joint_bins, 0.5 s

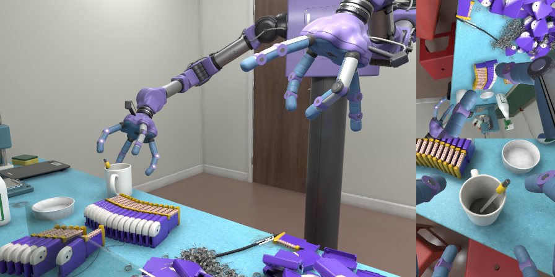R joints -12 62 89 -119 36 -67, 614 -607 853, 73 6 -68, -41 -76 -51, 149, tips 0 -85 179, 84 0 179, 0 84 179, -84 0 179. L joints 64 -17 45 52 -114 -86, 797 -48 1050, 17 -42 -89, 78 61 -14, 46, tips 0 33 179, 146 0 158, 0 -32 179, -146 0 157. Camera 1426 -2 1100, -92 -36 -18, -36 93 -1

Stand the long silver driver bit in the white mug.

81 203 149 169 75 191 196 128 128 128 128 128 128 128 128 128 128 128 128 128 128 128 128 128 128 60 128 128 128 128 128 128 128 128 128 128 128 128
